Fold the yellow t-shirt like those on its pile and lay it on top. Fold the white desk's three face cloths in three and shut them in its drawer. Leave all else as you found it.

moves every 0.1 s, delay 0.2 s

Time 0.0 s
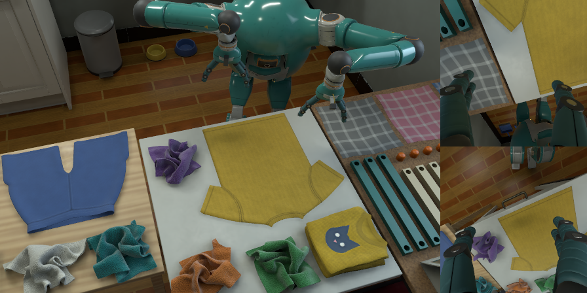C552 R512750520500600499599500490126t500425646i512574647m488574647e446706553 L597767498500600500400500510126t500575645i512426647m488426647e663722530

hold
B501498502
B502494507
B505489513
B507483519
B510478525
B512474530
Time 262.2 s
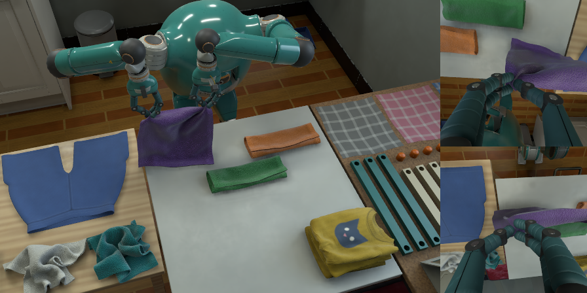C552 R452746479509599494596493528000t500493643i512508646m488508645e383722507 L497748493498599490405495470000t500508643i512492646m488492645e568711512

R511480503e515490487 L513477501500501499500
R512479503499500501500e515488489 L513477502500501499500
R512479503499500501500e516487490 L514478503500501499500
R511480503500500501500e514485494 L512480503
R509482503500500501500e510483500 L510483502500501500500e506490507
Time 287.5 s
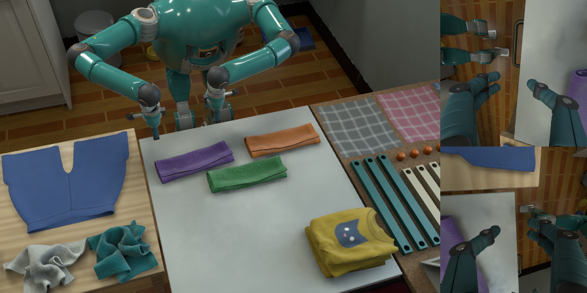C552 R447787502493597524474475593045t500469646i512531646m488531646e390731532 L500786522493597524526524407044t500531645i512470647m488470646e563731554

R500500500 B432501499
B435500499
B438500499
B443500499
B449501499
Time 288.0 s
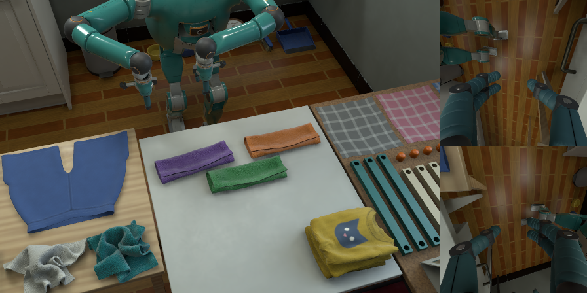C552 R437787535493597524474475593045t500469646i512531646m488531646e381731561 L491786555493597523526524407044t500531645i512470647m488470646e554731583

B455501499
B462500499
B471500500
B480500500
B489500500
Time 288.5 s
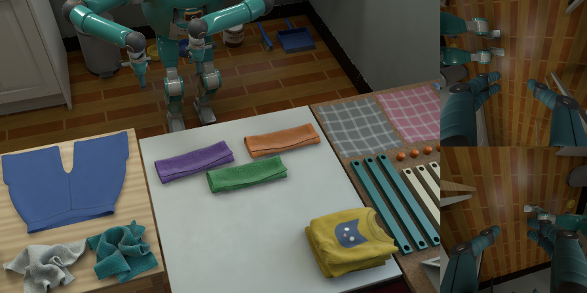C552 R430787560493597524474475593045t500469646i512531646m488531646e374731588 L484786579494597523526524406044t500531645i512470647m488470646e547731609

hold
hold
R501500499499502500500t500502499i500498500m500498500 L502502498498500500500 B500500500
R501499501498505500500t500504499 L503503498495500499500
R502498502497509500500t500508498i500495499m500495499 L504504498492500498500
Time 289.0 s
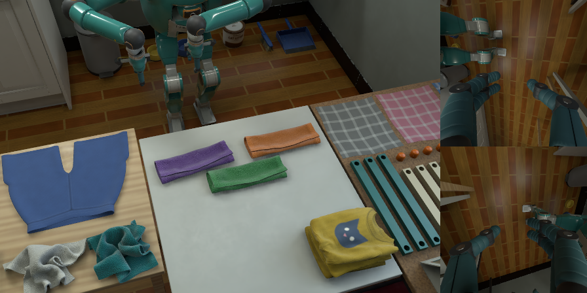C552 R429787563494597523475476594044t500469646i512530646m488530646e372731594 L483786582494597522526523406044t500531645i512470647m488470646e546731614

R503498501496512501500t500502500i500499500m500499500 L505505496490500497500
R503497500495514501500t500498500i500499500m500499500 L508507494488500497500
R504497501495515501500t500497501 L509508494486500497500
R504497501495516501500 L509508494485499497500
R505497501494516501500 L509509492485499496500
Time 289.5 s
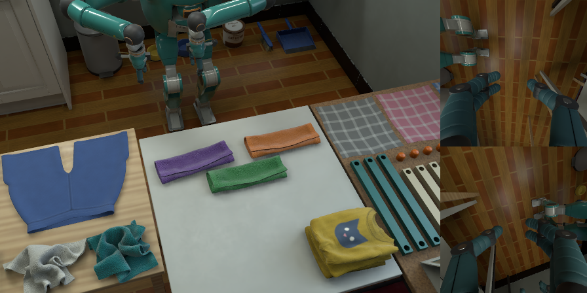C552 R431786563497598517495483598038t500472645i512528646m488528646e370730595 L486789580499600505526505404044t500531645i512470647m488470646e550729616

R505497501494516500500 L509509491485500496500
R505498501495516501500 L508509492485500496500
R505498501495517501500 L508509492485500496500
R506497500494516501500t500502500i500498500m500498500 L508509491485500497500t500497500i500502500m500503500
R505497500494516500500t500504499e499493503 L508509490485500497500t500496500i500503500
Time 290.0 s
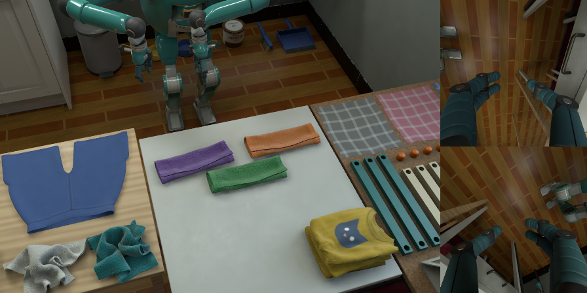C552 R434784564500600506529494596039t500471646i512528646m488528646e368729597 L492794575508596474526473407044t500531645i512470647m488470646e555727618

R506497500495517500500t500502500 L509510490486500497500t500498500i500502500m500502500
R506497499497517499500t500504499i500497500m500498500 L508510490487500497500t500496499i500504499m500503499
R506498499497516498500t500500501i500499500m500499500 L508510490488500497500t500501500i500501500m500501500
R506498499497517498500t500499500 L508510489488500497500t500501500m500500501
R507497500497517498500 L508510488488500497500i500499501m500499501e497505498
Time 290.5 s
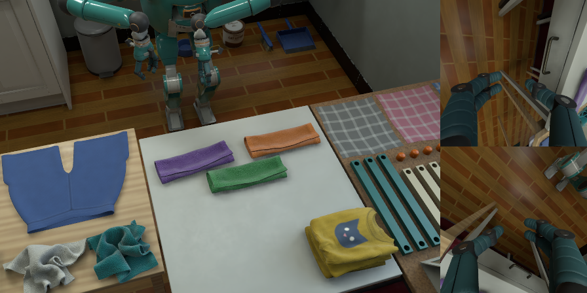C552 R437783564502600498554501584033t500475645i512525646m488525646e368727597 L496799569513587452524450417037t500527645i512473646m488473646e557728618

R508497499497517498500 L508511488488500497500e498506498
R507498499497517498500 L508510487488500497500e497509497
R507498499498516498500 L508511487488500497500e497510496
R508497498497516497500e502501498 L507509486488500497500e496511497
R508498498497517498500e503497498 L507511486488500497500e497514496
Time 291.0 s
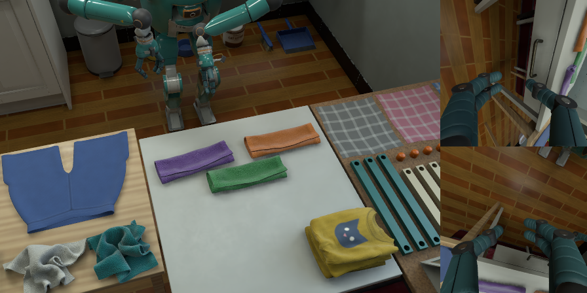C552 R441781563504600491580502560034t500474645i512525646m488525646e369726597 L501805561519571432519429432039t500529645i512472647m488472647e556733617

R508497498497517498500 L507510485488500497500
R508498499498515498500 L507510487489500497500
R507498499498513498500 L505508488490500498500
R505499499498510499500 L504506491493500499500
R503499499499507499500 L503505494496500499500
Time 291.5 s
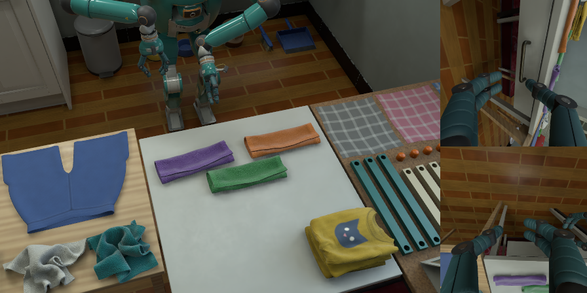C552 R445780562505599485593501536034t500474645i512525646m488525646e371725596 L505809554523555420515417447039t500529645i512472647m488472647e555739616

L501502497497500499500
hold
hold
L501501498i500501499m500501499
L502502495499500500500t500496499i500504499m500504499
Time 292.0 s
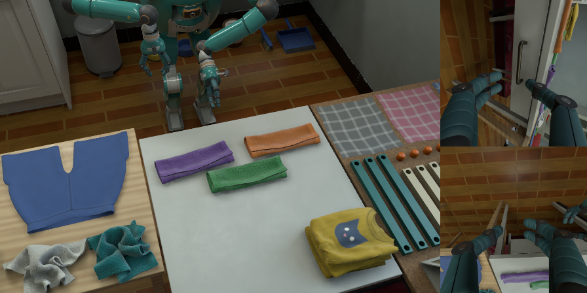C552 R446779562505599484596500527034t500474645i512525646m488525646e372725595 L506810552524550417513413452039t500529645i512472647m488472647e554742615

L503504492497500500500t500498500i500501500m500502500
L503506490497500499500t500496499i500503499m500503499
L504507487496500499500t500500501i500499500m500499500
L504507485495500499500m500499500e494507498
L504507485495500499500i500499501
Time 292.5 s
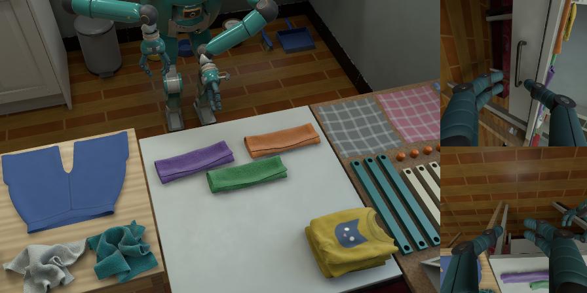C552 R446779562505599484596500528034t500474645i512525646m488525646e372725595 L508813547524545414512411456033t500526645i512475646m488475646e553746615

L504506485495500499500
L505507486495500499500t500496499i500503500m500502500
L504507485496500499500t500499500i500502500m500501501e491502498
L504507485497500499500i500501500e488498497
L504505485e491499498
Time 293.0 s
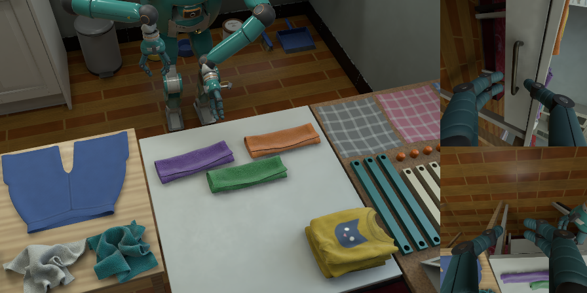C552 R446779562505599484596500528034t500474645i512525646m488525646e372725595 L511816540525538411511407464033t500525645i512475647m488475646e551750614

L504506485e492502498
L505506485e495503499
L503506486500500500500e495504499
L503504488499500500500e494502499
L503503491
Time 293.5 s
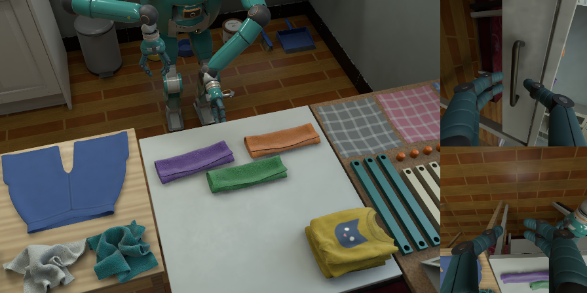C552 R446780562505599484596500528034t500474645i512525646m488525646e372725595 L513819531526535410510406466033t500525646i512476647m488475647e546750613

L502502494
hold
L500500499
hold
hold
